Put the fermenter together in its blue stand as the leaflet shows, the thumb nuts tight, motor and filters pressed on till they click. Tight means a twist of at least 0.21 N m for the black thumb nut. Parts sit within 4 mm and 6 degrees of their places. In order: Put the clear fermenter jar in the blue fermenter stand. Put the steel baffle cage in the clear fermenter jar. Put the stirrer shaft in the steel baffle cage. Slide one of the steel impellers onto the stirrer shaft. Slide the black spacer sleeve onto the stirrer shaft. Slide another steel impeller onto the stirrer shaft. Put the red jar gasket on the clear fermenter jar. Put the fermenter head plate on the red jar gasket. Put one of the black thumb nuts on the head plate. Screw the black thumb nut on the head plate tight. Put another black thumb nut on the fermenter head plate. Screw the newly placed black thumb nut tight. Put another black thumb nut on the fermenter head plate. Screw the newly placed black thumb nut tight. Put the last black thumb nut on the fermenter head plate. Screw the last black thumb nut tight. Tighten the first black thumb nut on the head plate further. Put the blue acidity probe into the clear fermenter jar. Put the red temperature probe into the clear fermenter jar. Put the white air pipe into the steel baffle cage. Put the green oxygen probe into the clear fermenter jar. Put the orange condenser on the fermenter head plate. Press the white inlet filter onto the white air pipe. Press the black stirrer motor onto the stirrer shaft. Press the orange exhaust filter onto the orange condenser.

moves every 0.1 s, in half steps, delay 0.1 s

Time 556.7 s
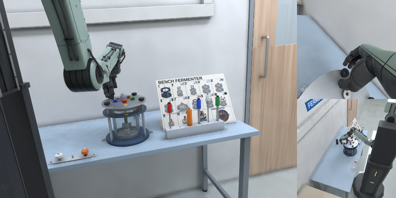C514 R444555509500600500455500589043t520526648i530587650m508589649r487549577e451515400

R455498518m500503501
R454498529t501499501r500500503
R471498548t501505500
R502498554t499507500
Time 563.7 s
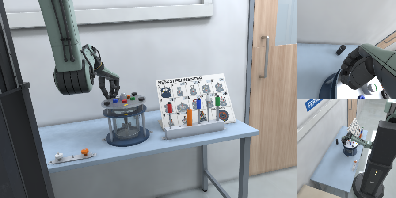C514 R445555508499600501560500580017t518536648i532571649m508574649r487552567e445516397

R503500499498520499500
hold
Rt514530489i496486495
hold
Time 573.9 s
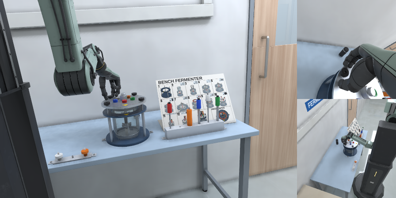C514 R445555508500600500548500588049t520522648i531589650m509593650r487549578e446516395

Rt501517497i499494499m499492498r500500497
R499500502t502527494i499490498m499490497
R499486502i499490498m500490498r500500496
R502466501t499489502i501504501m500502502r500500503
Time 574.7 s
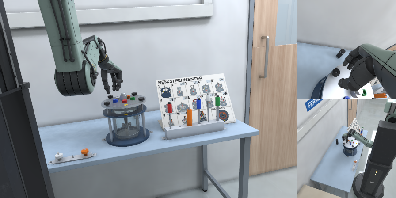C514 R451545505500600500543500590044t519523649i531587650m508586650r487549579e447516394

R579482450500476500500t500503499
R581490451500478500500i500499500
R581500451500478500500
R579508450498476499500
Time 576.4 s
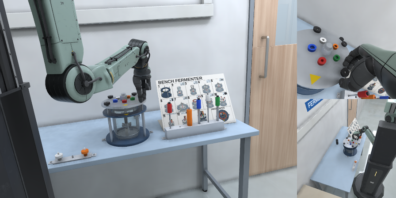C514 R488555482500600500506500600041t519526648i531586650m508586650r487549580e449517379

Rt500504500i500495500m500495500
Rt500504500i500495500m500495500
Ri500495500m500495500
Rt500504500i500494500m500495500
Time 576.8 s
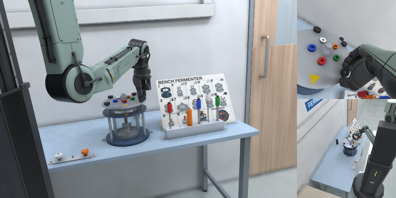C514 R488555482500600500507500600031t519530648i531580650m508579650r487549580e449517379

Ri500494500m500495500
Rt501504500i499500500m500495500
Rt501504500m500495500
Rt501502499i499497499m500499499
Rt502515496i499490497m500493496r500500498
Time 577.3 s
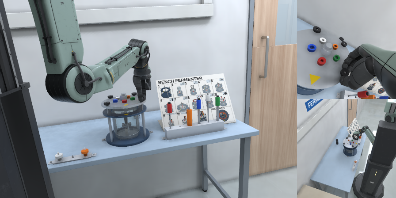C514 R488555482500600500506500600024t519533649i530577650m508574650r487549580e449517379

Rt503527491i498484495m499487493r500500496
Rt504532489i498483495m499484493
Rr500500496
Rt504531489i498483495r500500497
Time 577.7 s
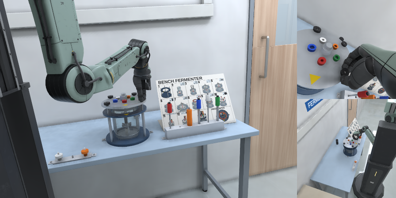C514 R488556482500600500506500600019t519535648i530574650m508573649r487549576e449517379

Rr500500497
Ri497484494r500501497
hold
Rt505531488r500501497
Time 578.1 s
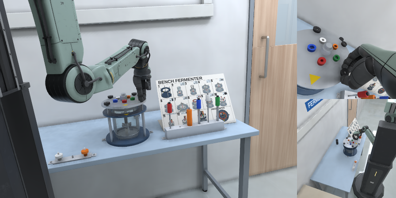C514 R488555482500600501506499600019t518535648i531574650m508573649r487549572e449517379

hold
Rr500501497
hold
R500502500500516500500
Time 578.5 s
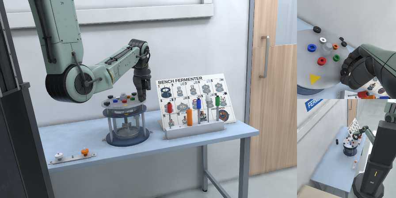C514 R488556482499600501506499600019t518535648i530574650m508573649r487550569e449517379

R500502500500536500500
R500502500498546499500
R500502500498548499500
R503500499501532498500t510531489m499483493r500501499
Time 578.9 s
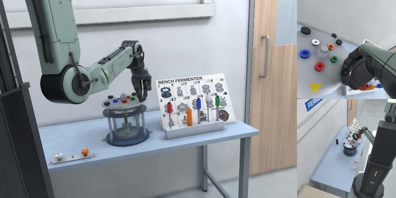C514 R488556482499600500532500595019t514535647i530572649m508575650r487551568e447517377

R503500499501514498500
Rt513531489m499482492
hold
Rt514531489
R503502499499518502500
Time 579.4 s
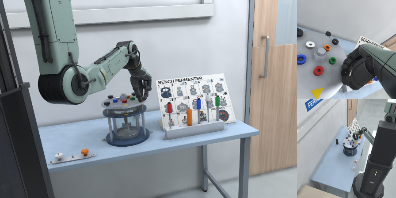C514 R488556482500600501541499591018t513535647i531572649m507575650r487552567e447517375

R503502499499538502500
R503502499498548499500t515531489
R504502498498548499500
R506500497500534500500
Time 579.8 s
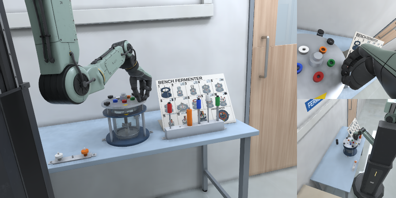C514 R488556482500600500560500580017t515536647i531570649m507575650r487552567e447517375

R506500497500516500500
Rt516531489m499481492
hold
Rt515527491i498490496m500484493
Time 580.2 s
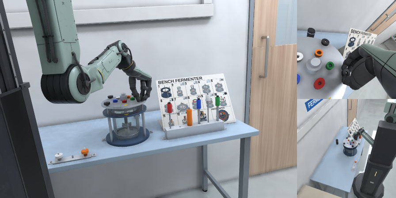C514 R488556483500600501570500571017t513536647i531569649m507575650r487552567e448517376

Rt507512498i499496499m500493498
Rt500499500i499500500m501500500
Ri499501500m500501500
Ri499501500m500501500
Rt501500500i500501500
Rt501498500i500502500m499502500
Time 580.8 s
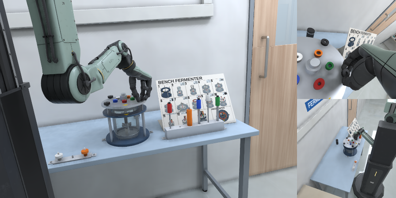C514 R488556483500600501571500571021t512534647i531571649m508576650r487552567e448517377

Rt503495500i500509500m500506500r500499502
Rt505490501i500514500m500511500r500498506
Rt506489501i500516500m501510500r500499507
Rt506490501i499508501m500505500r500499507
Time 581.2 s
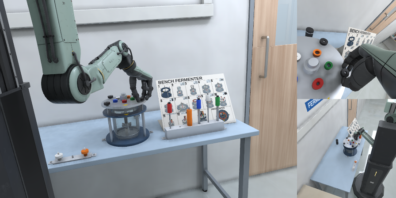C514 R489556482500600500571500570032t515530648i531580649m508582650r487550569e448517377

R497502501t505493501i499501501r500499506
Rt504496500m500499500r500498505
Rt501502500
Rt499507499i500498499m500498499
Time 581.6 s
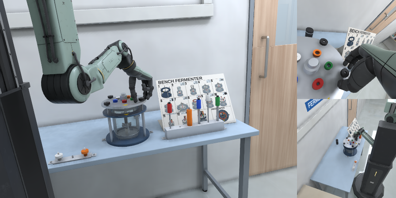C514 R488555482500600501571500570048t521520649i531588650m508587650r487549578e448517377

Rt498513499i500495499m500496499r500501498
R501500498t499517497i499493498m500494498r500500496
R500484500t500514498i499494499m500495499
R500464500t499494501i500504501m500504501r500500503
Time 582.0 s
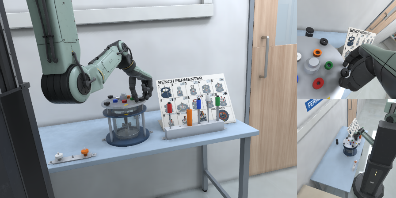C514 R488556482500600500571500570032t520531647i530583649m508583649r487549577e448517376

R491454500500490500500t499490502
R477456496500478500500
R467468493500470500500t500496501
R461478492500466500500
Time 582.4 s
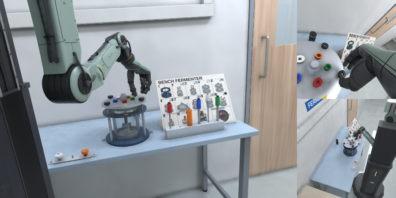C514 R486547481500600501565500576041t519526649i530586650m508587650r487549580e448517377

R460484493500466500500t500501500
R460486493500466500500
R461488492499466502500
R461490492499464502500
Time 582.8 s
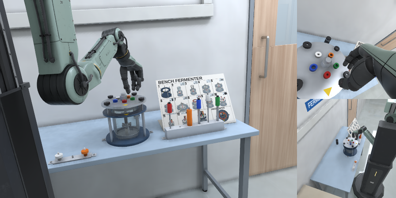C514 R477543480501600500543499590042t519525649i530587650m508587650r487549580e447517373

R463492493499464502500
R461496492499466502500
R461500492501466503500
R460504493502466501500
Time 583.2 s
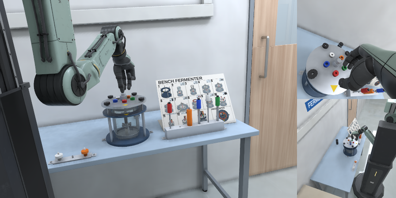C514 R468541478500600500517500598042t519526649i530587650m508587650r487549580e446517371

R460508493500466500500
R461510492499464502500
R461512492499464502500
R463514493499466502500
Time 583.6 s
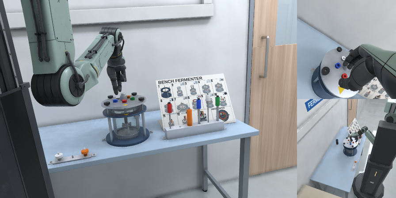C514 R459542476500600500490500600042t519526649i530587650m508587650r487549580e446517369

R461516492499466502500
R461516492500466500500
R469526494500472500500
R477536496501480503500
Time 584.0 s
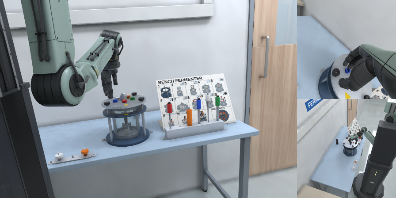C514 R451546474501600500464500593042t519526649i530587650m508587650r487549580e446517369

R488542498501490503500
R497540498
R500526500
R500510500500500500500
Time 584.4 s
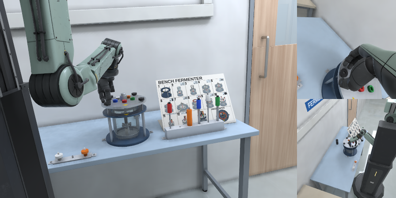C514 R447554474500600500455500589042t519526649i530587650m508587650r487549580e445517367

hold
hold
Rt500503500i500497500m500498500
Rt500506500i500495500m500495500
hold
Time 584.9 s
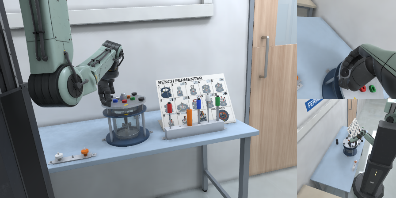C514 R447555474500600501455499589041t519526649i530586650m508587650r487549580e445517367

Rt500505500i500494500m500495500
Rt500505500i500495500m500495500
Rt500505500i500494500m500495500
Rt500505500i500494500m500495500
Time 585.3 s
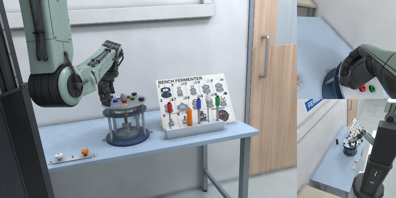C514 R447555474500600500455500589029t519532649i531580650m508580650r487549580e445517367

Rt500506500i500494500m500495500
Rt500506499i500499499m500495500
Ri500496499m500499500
Rt502518495i499490497m500493497r500500497
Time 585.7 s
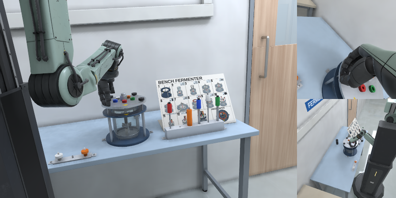C514 R447555474500600500455500589022t519535649i531577650m508575650r487549580e445517367

Rt503529489i498484495m500488494r500500496
Rt504534486i497482493m499484492
Ri497483494m499485493r500500497
Rt504533487i497482494r500500497
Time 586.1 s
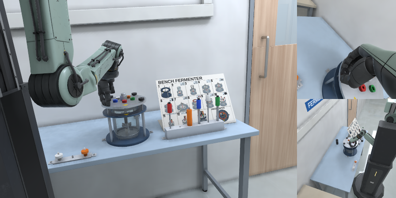C514 R447555473500600500455500589018t520537648i531575650m508574649r487549576e445517367

Rr500500497
Rr500500497
Rr500501497
hold
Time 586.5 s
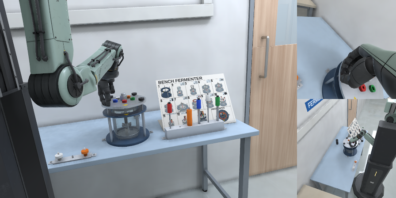C514 R448555473500600500455500589017t520537648i532574650m508574649r487549572e445517367

Rr500501497
R500502500500508500500
R500502500500526500500
R500502500500540500500r500501498
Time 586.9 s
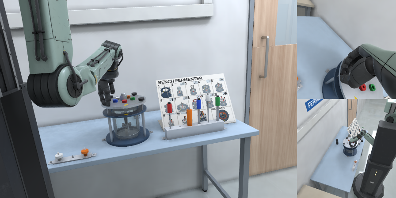C514 R447555473500600500460500592017t519537648i532574650m508574649r487550569e445517366

R502502501500548500500
R502502501501542498500
R503500502501522498500t511533487m499484493r500501500
hold
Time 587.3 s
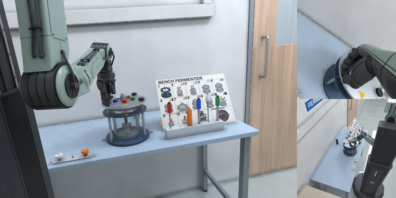C514 R447555473500600501488499599016t512538648i533572649m508576649r487551567e446516360

Rt514533487m499483492
hold
R505500503498512499500t515533487i495485494
R505500503498530499500
R505502503498544499500t517534487i495484494
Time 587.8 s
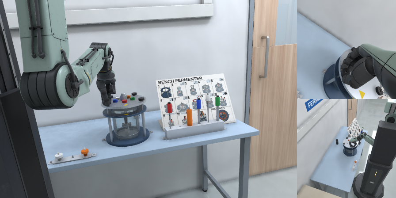C514 R447555473499600500491500600016t512538648i532572649m507575649r487552568e446516360

R506502501501550498500
R506500501501544498500t521534487
R503500499500526500500
Rt521534486m500487494
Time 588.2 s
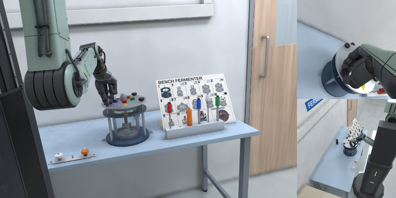C514 R447555474500600501523499597015t511538648i531573650m507572648r487552568e449516359

hold
Rt523534486i496482493
Rt515521494i497489496m500492497
Rt502503500i499498500m500498500
Rt500499500i500501500m499500500
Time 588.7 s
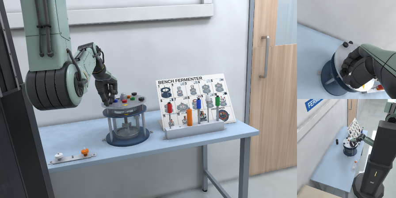C514 R448555474499600501525499597015t511538647i531573650m507573648r487552568e449516358

Rm500500499
Rt501500500i500501500m500501500
Rt502499500i500501500m500501500
Rt502496500i500504500m500504500
Rt506491500i499509500m501510500r500498505
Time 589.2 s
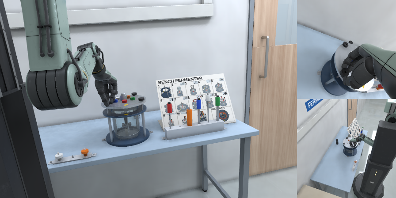C514 R447555474500600501526499596019t509536648i532575650m507574649r487552568e449516359

Rt509488501i499513500m501516501r500497508
Rt507492501i499514500m501511501r500497508
Rt504497501i499511500m501503501r500499506
Rr500500504
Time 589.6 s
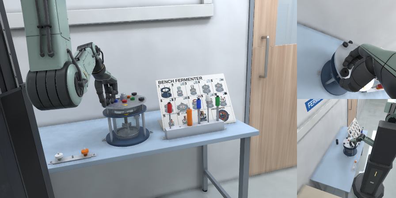C514 R447555473500600501527499596043t518525648i531587650m508588649r487549575e449516359

Rt501501500i500498500r500500503
Ri501495500
Ri501494500
hold
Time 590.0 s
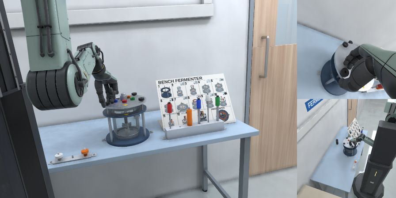C514 R447555474500600501527499596044t519525649i530590650m508587650r487548579e449516359

R500494500498500499500
R500476500
R505460507500498500500
R519452527500496500500
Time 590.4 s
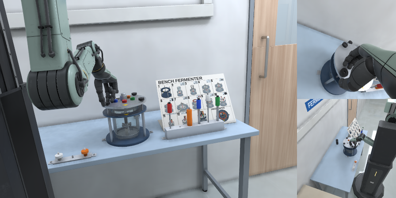C514 R448553473500600500527500596042t519525649i531586650m508587650r487548579e449516360

R535452548500494500500
R545462562500490500500
R552474574500490500500
R556484576500490500500
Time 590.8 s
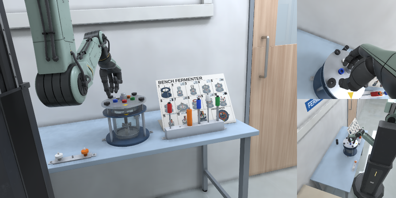C514 R454543483500600500522500598042t519525649i531586650m508587650r487548579e448517372

R557492574500488500500
R555504573500490500500
R555516573501490498500
R555524573501490498500
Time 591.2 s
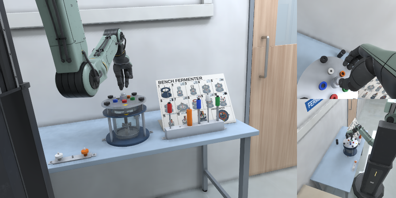C514 R466542500499600499513501599042t519525649i531586650m508587650r487548579e451517391

R547530563501492498500
R531540543503494499500
R515544522
R505542507
